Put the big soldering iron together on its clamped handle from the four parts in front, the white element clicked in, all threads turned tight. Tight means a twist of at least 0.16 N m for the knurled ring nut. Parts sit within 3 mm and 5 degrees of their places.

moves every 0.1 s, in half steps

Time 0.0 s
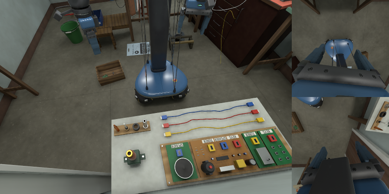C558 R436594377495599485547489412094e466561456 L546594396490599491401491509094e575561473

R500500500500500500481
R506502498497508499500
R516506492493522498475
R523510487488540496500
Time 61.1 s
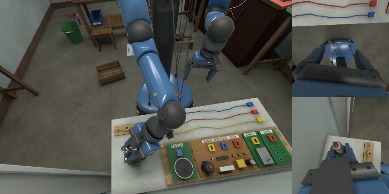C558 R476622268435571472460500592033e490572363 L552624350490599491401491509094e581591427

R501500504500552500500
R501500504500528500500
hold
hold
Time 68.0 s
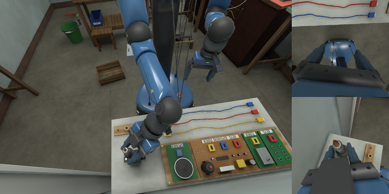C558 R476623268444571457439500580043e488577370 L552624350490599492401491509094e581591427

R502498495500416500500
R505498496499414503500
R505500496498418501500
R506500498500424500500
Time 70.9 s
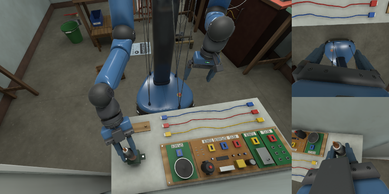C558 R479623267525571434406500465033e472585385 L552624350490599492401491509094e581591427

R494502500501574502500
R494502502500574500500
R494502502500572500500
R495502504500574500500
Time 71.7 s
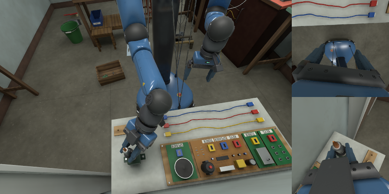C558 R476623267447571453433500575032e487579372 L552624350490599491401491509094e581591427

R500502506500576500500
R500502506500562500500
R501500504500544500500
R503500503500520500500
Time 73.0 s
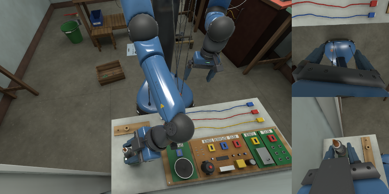C558 R476623269431571484477500597042e494562352 L552624350490599492401491509094e581591427

R500500500502490499500
R501502497502470499500
R501502497499450498500
R501500497499434498500
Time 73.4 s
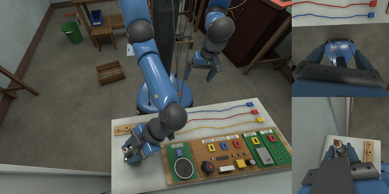C558 R477623268439572466451500587042e491571362 L552624350490599492401491509094e581591427

R501498497498422501500
R500498496498416501500
R505500496498412501500
R507500495499414503500
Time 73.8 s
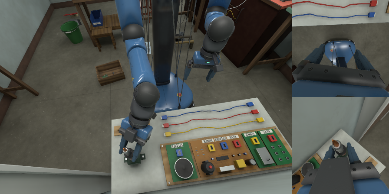C558 R477623267473571435408500539042e481584382 L552624350490599492401491509094e581591427

R505498496501422502500
R506498498500426500500
R506502500500426500500
R506500500500428500500
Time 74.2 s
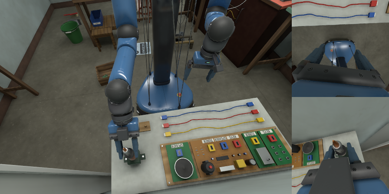C558 R478623267512571431401500483042e475587388 L552624350490599492401491509094e581591427

R507498502500426500500
R507498502500418500500
R508500503500414500500
R506500504500416500500
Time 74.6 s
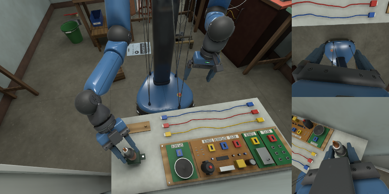C558 R480623267550571450429500429042e467582377 L552624350490599492401491509094e581591427

R506500504500416500500
R504498505500424500500
R502496506500436500500
R502498506500452500482
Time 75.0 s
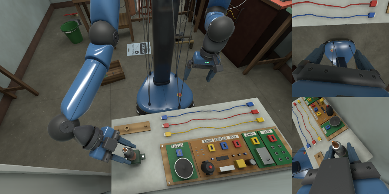C558 R480623268569571483476500403042e460567356 L552624350490599492401491509094e581591427

R501498504500476500500
hold
hold
hold
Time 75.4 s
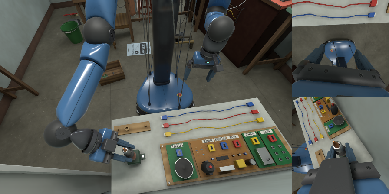C558 R480623269570571487482500402033e458561351 L552624350490599492401491509094e581591427

hold
R499500498500510500500
R499502496500530500500
R499502496501550502490
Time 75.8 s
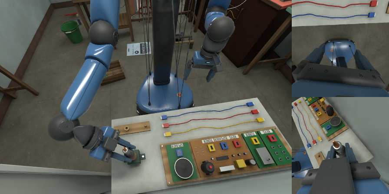C558 R480623268567571477467500406032e460566356 L552624350490599492401491509094e581591427

R498502494501568502500
R498502494500578500500
R496502495500584500500
R494502496500586500500
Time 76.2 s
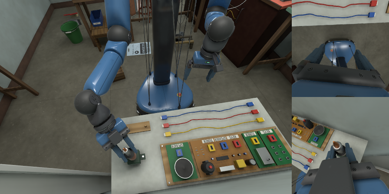C558 R479623267541571443419500441032e467582377 L552624350490599492401491509094e581591427

R495502498500584500500
R496502500500578500500
R496502500500576500500
R494502502500574500500
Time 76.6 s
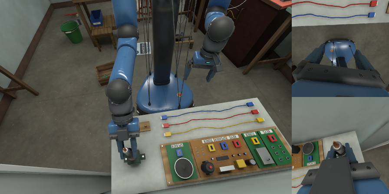C558 R478623267501571430400500498032e475586387 L552624350490599492401491509094e581591427

R494502502500574500500
R495502504500576500500
R495502504500578500500
R497502503500574500500
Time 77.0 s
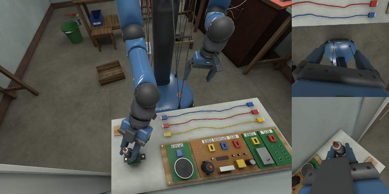C558 R477623267462571441416500554032e482584382 L552624350490599492401491509094e581591427

R498502505500568500500
R498502505500560500500
R500502504500552500500
R500500504500548500500
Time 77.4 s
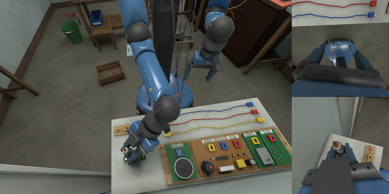C558 R476623268441571462446500584032e488576368 L552624350490599491401491509094e581591427

R500500504500544500500
R501502504500538500500
R501500502500536500500
R501500504500532500500
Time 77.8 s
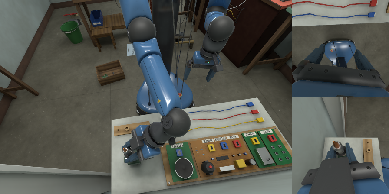C558 R476623268433571479470500595034e493566357 L552624350490599491401491509094e581591427

R504500505500524500500
R503500503
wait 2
R500500500500500500500
hold
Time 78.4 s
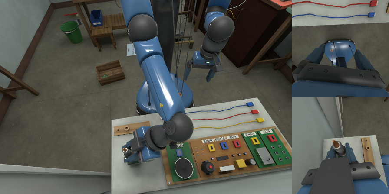C558 R476623269431570483475500597033e494562353 L552624350490599492401491509094e581591427

hold
hold
R502500499500500500510
hold
hold
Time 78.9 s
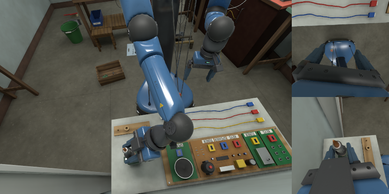C558 R476623268431571483475500597043e494562353 L552624350490599492401491509094e581591427

hold
hold
hold
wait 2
R497500503500504500500
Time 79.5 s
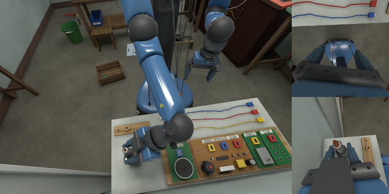C558 R476623269431570483476500597043e494562353 L552624350490599492401491509094e581591427

hold
hold
hold
R512496504
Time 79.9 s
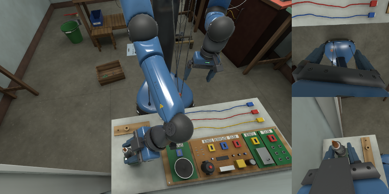C558 R476623269431570484477500597043e494562352 L552624350490599492401491509094e581591427

R528492506
R548482514500498500500
R560474522500492500500
R551474532500480500500
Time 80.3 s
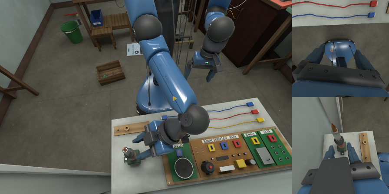C558 R487619272432571480472500596043e498564356 L552624350490599492401491509094e581591427

R531472537500470500500
R520470542500464500500
R516468543500458500500
R515468546500454500500
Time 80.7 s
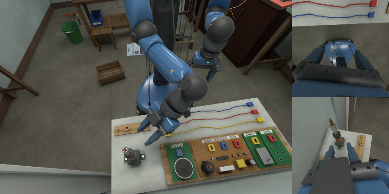C558 R492612282441571461445500584043e494578374 L552624350490599492401491509094e581591427

R518466549500454500500
R516468547501460502500
R511476534501474502500
R506486521500488500500
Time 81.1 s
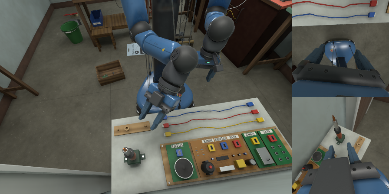C558 R495606291453571448426500567043e489586390 L552624350490599492401491509094e581591427

R501494508500496500500
hold
hold
R500500500
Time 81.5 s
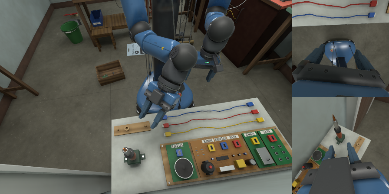C558 R495605291453571447425500566043e488586391 L552624350490599492401491509094e581591427

hold
hold
R502500499
hold
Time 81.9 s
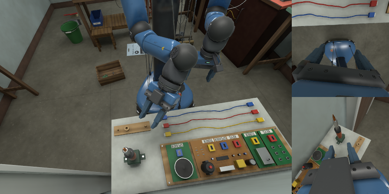C558 R495606291453571447425500567043e488586391 L552624350490599492401491509094e581591427

hold
hold
hold
hold
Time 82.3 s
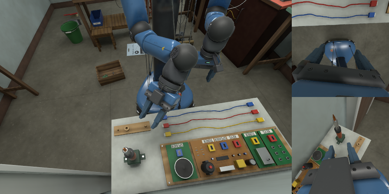C558 R495606291453571447425500567043e488586391 L552624350490599492401491509094e581591427

hold
hold
hold
hold
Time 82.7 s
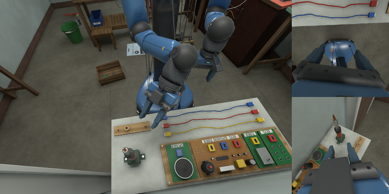C558 R495606291453571447425500567043e488586391 L552624350490599492401491509094e581591427

done
